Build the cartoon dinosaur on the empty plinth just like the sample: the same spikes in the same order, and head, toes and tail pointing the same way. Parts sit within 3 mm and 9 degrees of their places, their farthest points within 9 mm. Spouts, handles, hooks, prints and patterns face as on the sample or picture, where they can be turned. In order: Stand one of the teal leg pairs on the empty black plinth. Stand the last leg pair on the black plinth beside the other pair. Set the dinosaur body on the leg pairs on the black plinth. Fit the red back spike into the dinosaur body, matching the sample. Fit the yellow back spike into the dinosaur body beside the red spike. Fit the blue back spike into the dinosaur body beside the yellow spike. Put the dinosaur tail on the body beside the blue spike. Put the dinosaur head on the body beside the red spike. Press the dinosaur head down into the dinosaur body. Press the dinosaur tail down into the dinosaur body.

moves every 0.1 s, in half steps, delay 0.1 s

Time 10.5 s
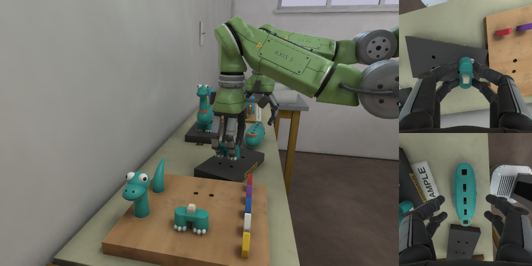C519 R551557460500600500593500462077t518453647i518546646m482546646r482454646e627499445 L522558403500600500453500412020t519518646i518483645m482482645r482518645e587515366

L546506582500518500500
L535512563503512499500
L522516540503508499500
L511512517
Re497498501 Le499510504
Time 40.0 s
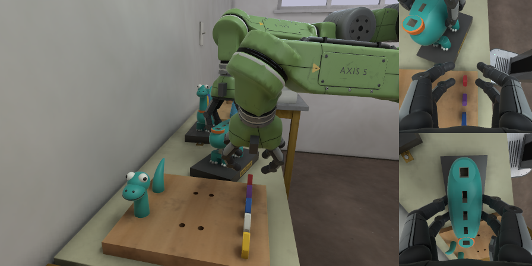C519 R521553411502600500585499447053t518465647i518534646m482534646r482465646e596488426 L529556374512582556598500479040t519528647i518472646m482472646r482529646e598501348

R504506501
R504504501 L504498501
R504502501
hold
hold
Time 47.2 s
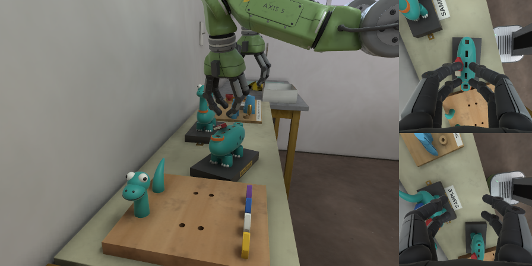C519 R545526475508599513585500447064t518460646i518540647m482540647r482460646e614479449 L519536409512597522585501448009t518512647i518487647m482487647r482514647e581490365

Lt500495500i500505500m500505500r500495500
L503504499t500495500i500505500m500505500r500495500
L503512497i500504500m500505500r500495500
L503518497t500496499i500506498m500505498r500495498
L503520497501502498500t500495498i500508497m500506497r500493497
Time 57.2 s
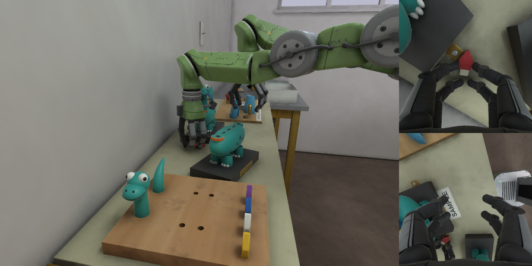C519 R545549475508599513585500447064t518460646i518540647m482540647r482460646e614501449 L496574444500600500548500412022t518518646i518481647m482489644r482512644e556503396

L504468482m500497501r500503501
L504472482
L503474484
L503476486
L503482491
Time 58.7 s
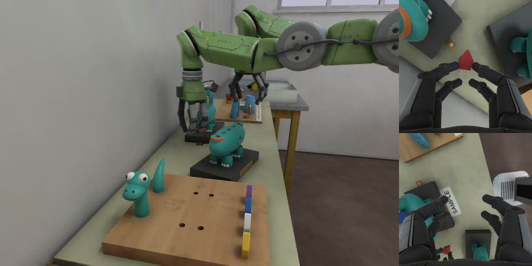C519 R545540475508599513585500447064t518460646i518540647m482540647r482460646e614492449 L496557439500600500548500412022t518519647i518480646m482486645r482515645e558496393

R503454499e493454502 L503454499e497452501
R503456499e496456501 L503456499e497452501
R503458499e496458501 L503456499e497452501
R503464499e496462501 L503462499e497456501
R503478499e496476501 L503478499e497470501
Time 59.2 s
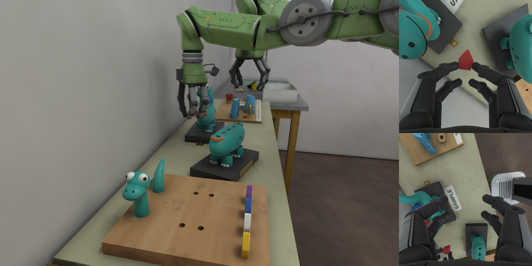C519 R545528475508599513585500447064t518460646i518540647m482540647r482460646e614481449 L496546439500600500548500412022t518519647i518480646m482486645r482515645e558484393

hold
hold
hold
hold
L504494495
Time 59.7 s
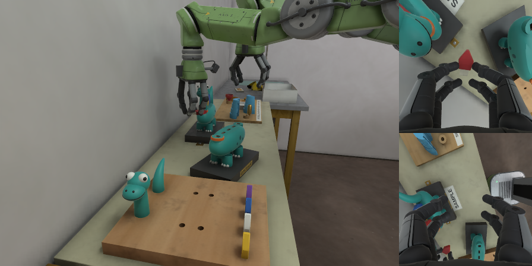C519 R545528475508599513585500447064t518460646i518540647m482540647r482460646e614480449 L496545439500600500548500412022t518519647i518480646m482486645r482515645e558483393

L505486479500506500500
L507480456500516500500
L509484427500538500500
L510492406500556500500
L512500400500566500500
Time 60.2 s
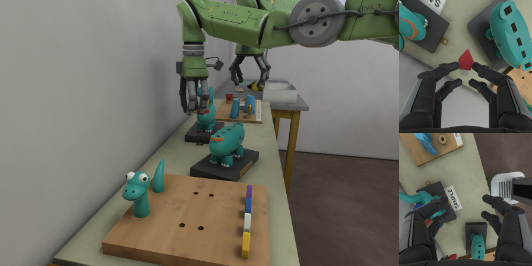C519 R545528475508599513585500447064t518460646i518540647m482540647r482460646e614480449 L497542426500600500525500403022t518518647i518480646m482486645r482515645e562489384

L510504404498570499500t500495499i500507499m500501500r500499500
L508506410498572499500t500494498i500508498m500502499r500498499
L508504416498572499500t500493498i500509497m500503499r500497499
L509504419498572499500t500494498i500508497m500502499
L509504419498572499500t500495498i500507498m500499500r500500501
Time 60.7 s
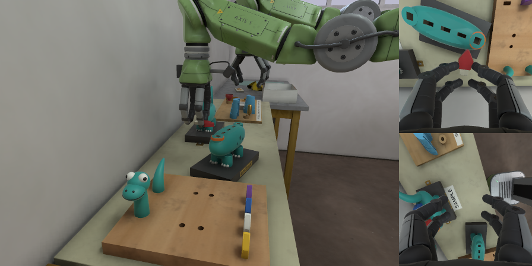C519 R545528475508599513585500447064t518460646i518540647m482540647r482460646e614480449 L499543405500600500468500405021t518518647i518481647m482488644r482513644e567497373

L508506416498570499500t500496499i500506499m500498501r500502501
L509512414498570499500i500505499m500497501r500503501
L510526417498570499500t500497499
L509544420498570499500i500504499m500497501r500503501
L508566435498564499500t500498499
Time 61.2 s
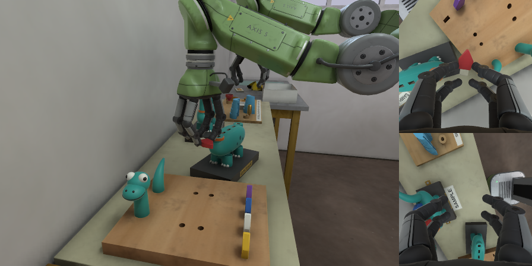C519 R545527475508599513585500447064t518460646i518540647m482540647r482460646e614480449 L501548383500600500417500444022t518518647i518480647m482486645r482515645e572505363

L506580453500554500500
L505572474500532500500t500496499i500505498m500501500r500499500
L503552491499514502500t500495499i500507498m500503499r500497499
L503526499t500494499i500508498m500504499r500496499
Lt500495498i500506498m500501499r500499499
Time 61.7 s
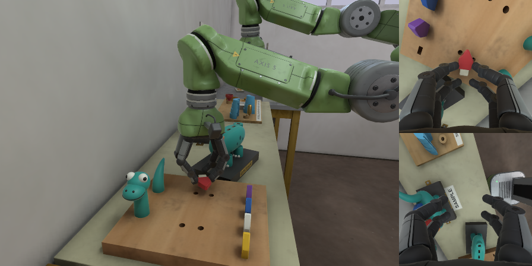C519 R545528475508599513585500447064t518460646i518540647m482540647r482460646e614480449 L502565374500600500404500473022t518518647i518480647m482486645r482514645e577516358

Lt500496498
Lt500497499i500505499m500498501r500502501
Li500504499m500497501r500503501
Lt500496499i500507498m500500501r500500501
Li500506498e492504504
Lt500497499i500505499m500499500r500501500
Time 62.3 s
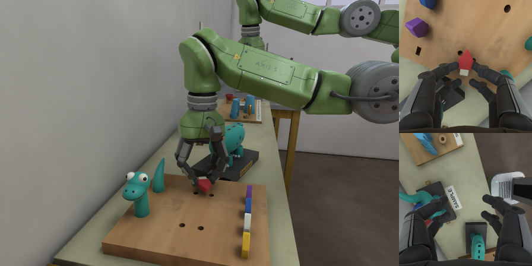C519 R545528475508599513585500447064t518460646i518540647m482540647r482460646e614480449 L502565374500600500404500473022t518518647i518480647m482486646r482515646e577516358

L502496501i500504499
L502498501m500498500r500502500
Lt500498499i500504499
hold
L502504501498498499500t500497499
L502514501t500495499i500507498m500503499r500497499
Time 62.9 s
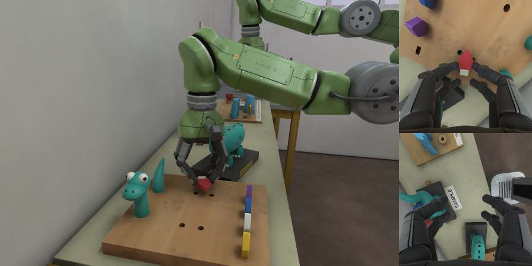C519 R545527475508599513585500447064t518460646i518540647m482540647r482460646e614480449 L502565375500600500404500473023t518519647i518480647m482484646r482517646e576516358

L502518501
L502516501
L502510501500500500500t500498499i500503499m500499500r500501500
Lt500500499i500499500
Lt500501500m500497501r500503501
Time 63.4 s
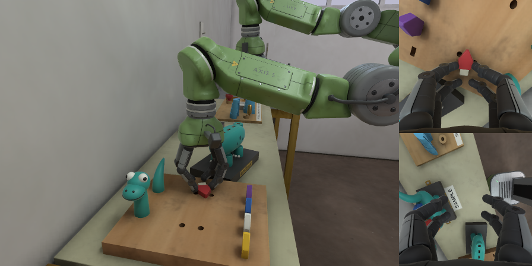C519 R545528475508599513585500447064t518460646i518540647m482540647r482460646e614480449 L502569375500600499404500472022t518518647i518480647m482486645r482514645e576517358

Lt500502500i500498500m500497501r500503501
Lt500503500i500498500m500496500r500504500
Lt500503500i500497500m500496500r500504500
Lt500506500i500495500m500493500r500507500
Lt500504500m500493501r500506501
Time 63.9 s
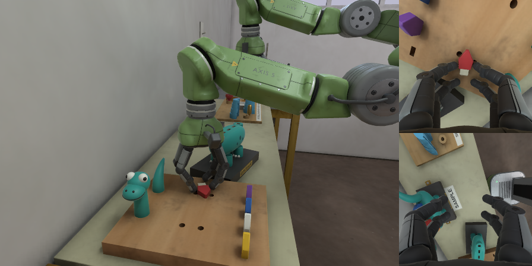C519 R545528475508599513585500447064t518460646i518540647m482540647r482460646e614480449 L502569375500600499404500472028t518522647i518477647m482481646r482519646e576517358

Lr500505501
hold
L503494499t500502500i500498500m500497500r500503500
L503484499
L502474501i500499500
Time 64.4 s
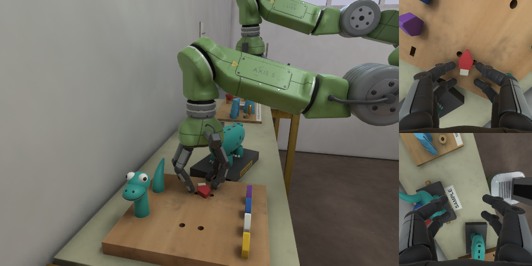C519 R545527475508599513585500447064t518460646i518540647m482540647r482460646e614480449 L502569375500600499404500472037t518526647i518473647m482474646r482526647e576517358

L502468501
L502474501
L502486501
hold
hold
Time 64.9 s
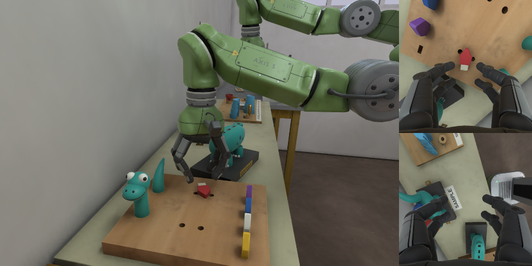C519 R545527475508599513585500447064t518460646i518540647m482540647r482460646e614480449 L502564375500600499404500472039t518528647i518472647m482473646r482527646e576515359

L503490499500486500500
L503482497500468500500
L504476495500450500500e497492501
L504472495500440500500e496490501
L503470497500432500500e494490500
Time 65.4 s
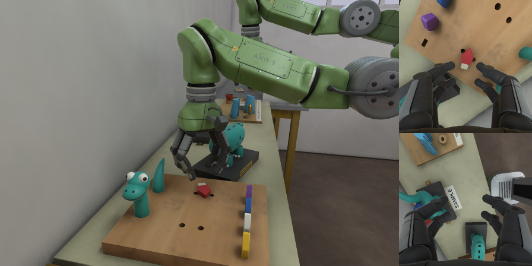C519 R545527475508599513585500447064t518460646i518540647m482540647r482460646e614480449 L502560374500600499415500448039t518528647i518472647m482473646r482527646e576513358

Re497502501 L503472497500430500500e496484499
L503474497500428500500
L504474495500428500500
L506476496500428500500
L503474497500430500500
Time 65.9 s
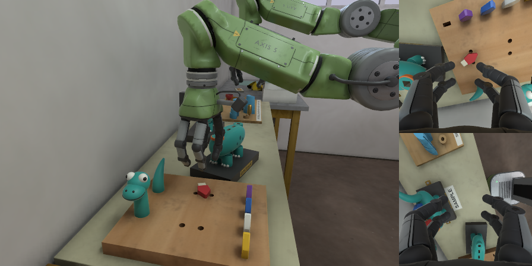C519 R545528475508599513585500447064t518460646i518540647m482540647r482460646e614480449 L502554373501600499457500410039t518528647i518472647m482473646r482527646e575510358

L503472497500432500500
L504472495499436502500
L504476495499448502500
L503480497501462498500
L503492499503470491500
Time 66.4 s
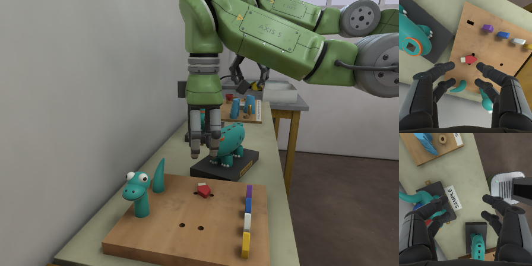C519 R545528475508599513585500447064t518460646i518540647m482540647r482460646e614480449 L503547372500600499513499401039t518528647i518472647m482473646r482527646e576505358

L501504498506472483500
L499512496509464474500
L498514493514456467500
L498514493519450464500
L501512492523448466500
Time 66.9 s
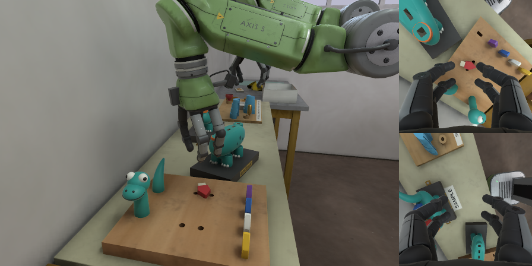C519 R545528475508599513585500447064t518460646i518540647m482540647r482460646e614480449 L503549371518598509544500410039t518528647i518472647m482473646r482527646e568496356

L503512491526446467500
L505514491530446468500
L505514493533448473500e483504458
L505514493536448477500
L505514493539446480500
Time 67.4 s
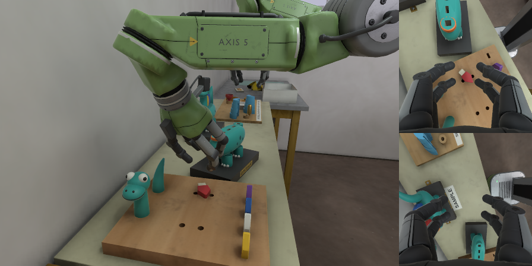C519 R545528475508599513585500447064t518460646i518540647m482540647r482460646e614480449 L503553370532581549584500445039t518528647i518472647m482473646r482527646e560491344

L506514494539446484500e527536461
Re496500501 L507514492540448489500e544552467
L509516493541448491500
L510516495542448494500
L510518497539452499500
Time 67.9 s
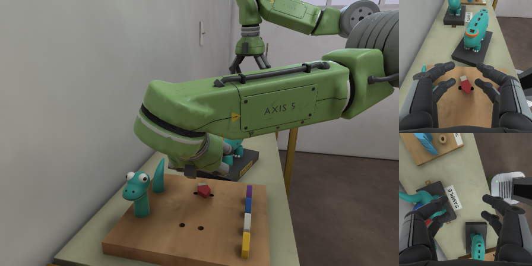C519 R545527475508599513585500447064t518460646i518540647m482540647r482460646e614480449 L503556369508553584600500490039t518528647i518472647m482473646r482527646e572502337

L508514496531462502500
L505510498523474502500
L504506499512486502500
L502502501
hold
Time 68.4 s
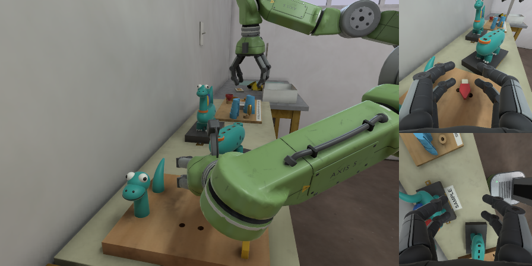C519 R545527475508599513585500447064t518460646i518540647m482540647r482460646e614480449 L504559369485534593599500516039t518528647i518472647m482473646r482527646e580508336

hold
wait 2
L504498501
L506498502
hold
hold
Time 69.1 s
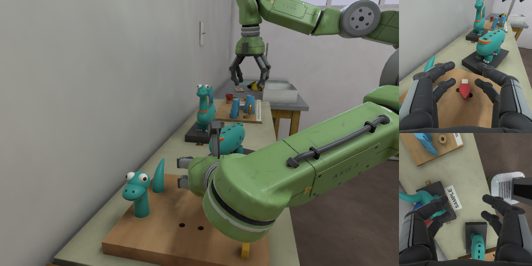C519 R545527475508599513585500447064t518460646i518540647m482540647r482460646e614480449 L504559369485534593599500516039t518528647i518472647m482473646r482527646e580508336

hold
L502506501
L502516501500502500500
L502520501
L502520501
L502522501
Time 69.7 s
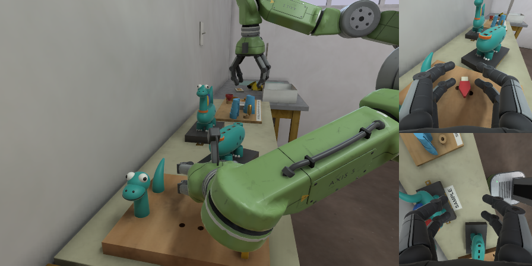C519 R545527475508599513585500447064t518460646i518540647m482540647r482460646e614480449 L504562369486534593599500515039t518528647i518472647m482473646r482527646e579509336

L504522501
L504514501
hold
hold
Lt500497499i500504499m500502500r500498500
Lt500494499i500506499m500504500r500495500
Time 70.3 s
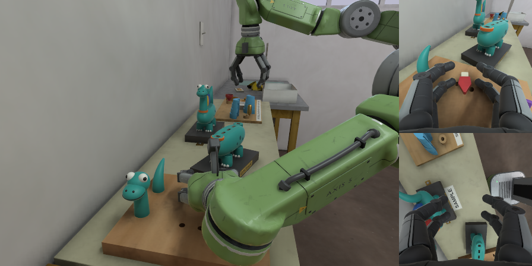C519 R545527475508599513585500447064t518460646i518540647m482540647r482460646e614480449 L504566369486534593599500515039t518528647i518472647m482473646r482527646e577510335

Lt500495500m500504500
Lt500496500i500505500m500504500r500495500
Lt500496500i500504500m500504500r500495500
Lt500497500m500504500
Li500504499m500504499r500496499
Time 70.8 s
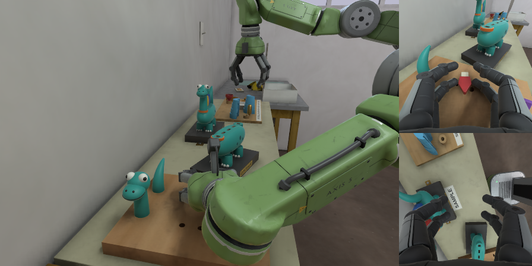C519 R545527475508599513585500447064t518460646i518540647m482540647r482460646e614480449 L504566369486534593599500515025t518521646i518479646m482478646r482521646e577510335

Lt500496499i500507498m500508498r500493498
hold
Lt500495499i500506499m500508498r500491498
Lt500502501i500496502m500501500r500499500
hold
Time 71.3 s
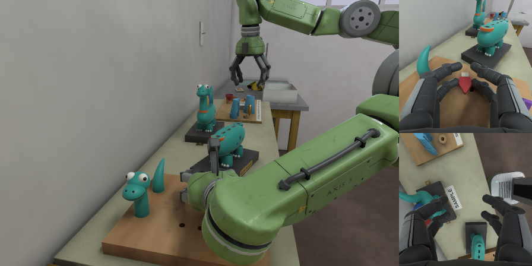C519 R545527475508599513585500447064t518460646i518540647m482540647r482460646e614480449 L504566369486534593599500515012t518515645i518487644m482480646r482519646e577510335

Lm500502500r500499500
L502496501m500503500
L502488501t500501500
L502480501
L504476501m500504500r500497500
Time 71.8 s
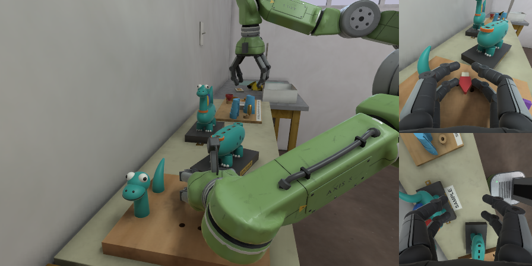C519 R545527475508599513585500447064t518460646i518540647m482540647r482460646e614480449 L504565369486534593599500515021t518519646i518482647m482480647r482521647e578509336

L504474501r500497499
L504474501m500504499r500496499
L502476501
L502482501r500496499
Lr500495499
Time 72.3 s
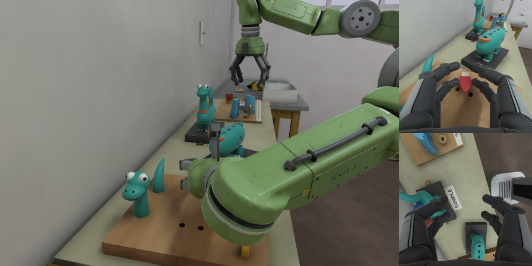C519 R545527475508599513585500447064t518460646i518540647m482540647r482460646e614480449 L504559369486534593599500515021t518519646i518482647m482480647r482520647e580508336

Lm500504498
hold
Lr500495498
Lm500505498
R503500499 L502496501r500494498
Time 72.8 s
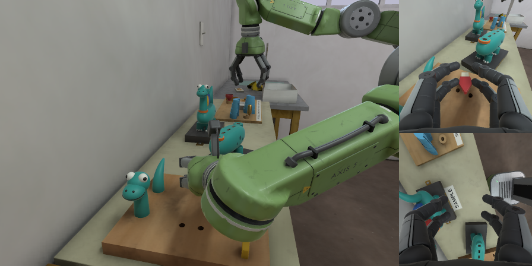C519 R545527475508599513585500447064t518460646i518540647m482540647r482460646e614480449 L504559369486534593599500515021t518519646i518482647m482480647r482520647e580508336

R503508486495500502500 L503478503
R501516473489500507500 L504456506498500499500
R502524463483500511500 L505438515497498497500m500506499
R503528456478500515500 L507432524493496495500
R503532455473502518500 L509442529483492488500r500494498
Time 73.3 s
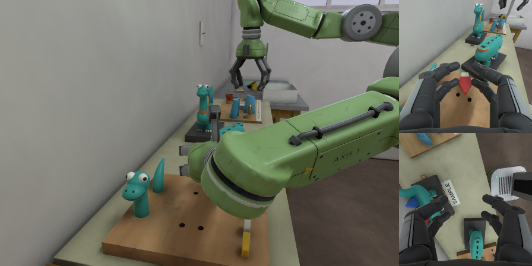C519 R545532468503600504585500447064t518460646i518540647m482540647r482460646e618486448 L504549371485536592599499516021t518519646i518482647m482480647r482520647e584505339

R501530454473502518500 L510456531471488481500
R501530454473500518500 L510466533466484477500
R501530454473500518500 L509472535466482477500m500507498r500493498
R501530454473500518500e534536499 L509480535466482477500
R501530456475500517500e520514498 L508484532466484477500e509490522
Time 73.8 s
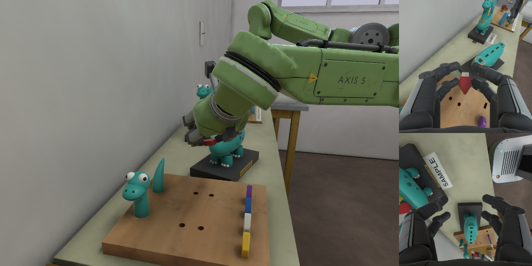C519 R544539456489598482585500447064t518460646i518540647m482540647r482460646e624496448 L506541378483560579595488529021t518519646i518482647m482480647r482520647e592500345

R501526460481500512500e516500497 L508486532466484477500e497502520
R500520468486500510500e512498496 L508490532466482477500e488506521
R500508481 L507492534466482477500m500508498e481492523
R502502494 L507494534464482477500e474486527
Re497538501 L507494534464484477500e466482530
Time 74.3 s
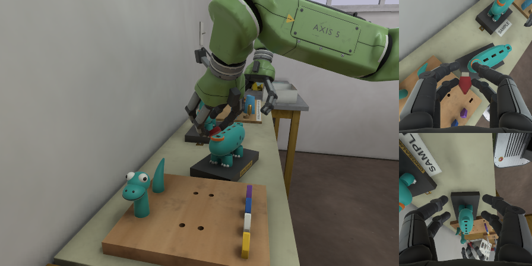C519 R543545447480593468585500447064t518460646i518540647m482540647r482460646e630497447 L507539386488584553586482548021t518519646i518482647m482480647r482519647e591499350

L507496534464484477500m500508497
R502498501 L507498534466482477500r500492498
L509498535466482477500
Re497526501 L509498535466482477500
L508500537464482477500
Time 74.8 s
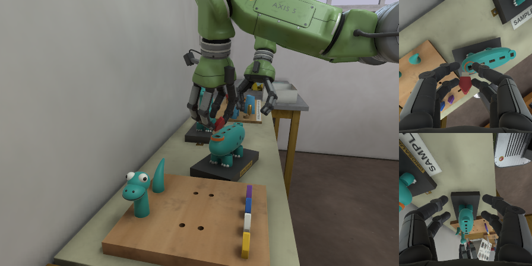C519 R543545447480592468585500447064t518460646i518540647m482540647r482460646e630499446 L509539394502597523573483567021t518519646i518482647m482481647r482520647e581491359

Re497520501 L506502536464482477500
L508502539466484477500r500491498e442458558
Re497500501 L510504539467484478500e443470560
L510508539471484481500m500508498e445474559
L506510532477488488500
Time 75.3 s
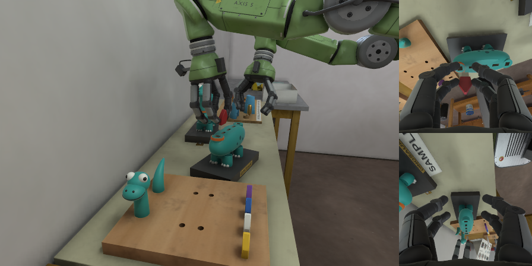C519 R543545447480592468585500447064t518460646i518540647m482540647r482460646e630501447 L511540403522597493559493581021t518519646i518482647m482481647r482520647e567480374

L505512521486494493500r500491497
L505508510495496496500
Lm500509497r500491497
hold
hold
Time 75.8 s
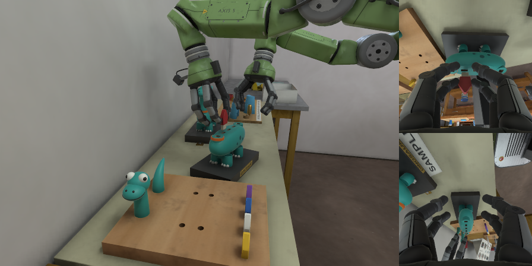C519 R543545447480592468585500447064t518460646i518540647m482540647r482460646e630501447 L512542408530594483553499585021t518519646i518482647m482480647r482519647e560476381

Lr500491497
Lm500510497
hold
L501500496
hold
Lr500491496
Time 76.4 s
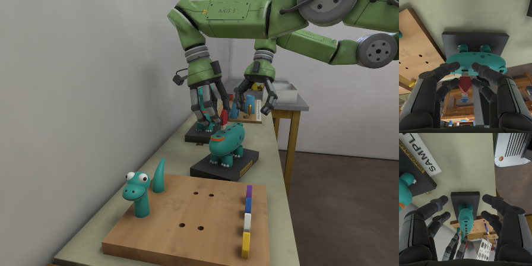C519 R543545447480592468585500447064t518460646i518540647m482540647r482460646e630501447 L512543408530594483553498585021t518519646i518482647m482480647r482519647e560477381

hold
hold
hold
Lm500511497
L504500499
L504506499499500502500
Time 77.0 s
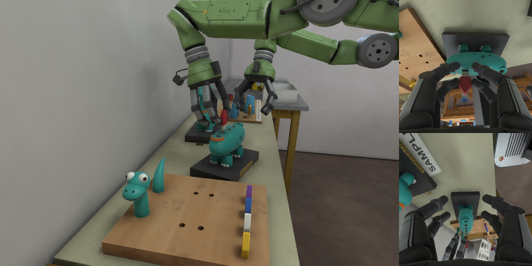C519 R543545447480592468585500447064t518460646i518540647m482540647r482460646e630501447 L512543408530594483553498585021t518519646i518482647m482481647r482519646e560477381

L503510499
L503508499r500490497
L503506499m500511496r500490498
L503506499
L503508499
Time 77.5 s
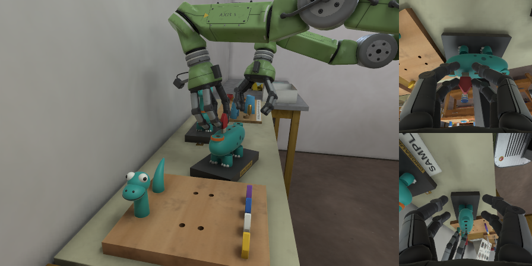C519 R543545447480592468585500447064t518460646i518540647m482540647r482460646e630501447 L512545408529594483553499585021t518519646i518482647m482481646r482520647e561479381

L503510499r500489497
L504512499m500510497
hold
hold
Lr500489497
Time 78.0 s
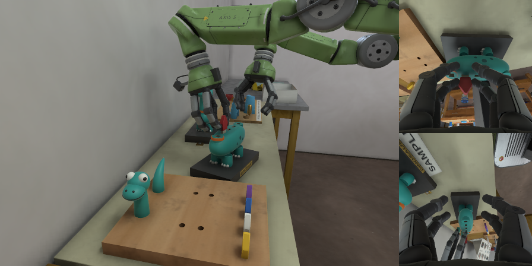C519 R543545447480592468585500447064t518460646i518540647m482540647r482460646e630501447 L512547408529594482553499585021t518519646i518482647m482482646r482520647e560479381

hold
L503502499t500506500i500494500m500503498r500495498
L503500499500500500500t500507500i500492500m500500498r500497498
Lm500499499r500499498
Lm500499499r500500498
L503490499m500498500r500501499
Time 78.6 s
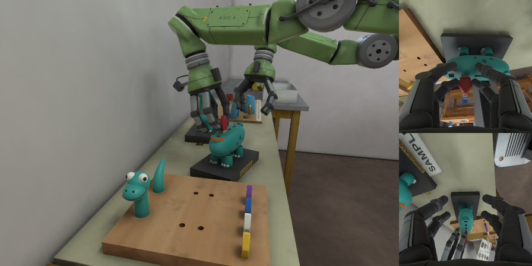C519 R543545447480592468585500447064t518460646i518540647m482540647r482460646e630501447 L512547408530594482553499585034t518525646i518475647m482480645r482520646e560479381

L503474499m500497500r500502500
L504462499502504501500m500497501r500502500
L509462499501510503500m500497501r500503501
L513470500504524506500t500498500i500503499m500500501r500500501
L515480499509542512500t500495499i500509498m500506499r500494499
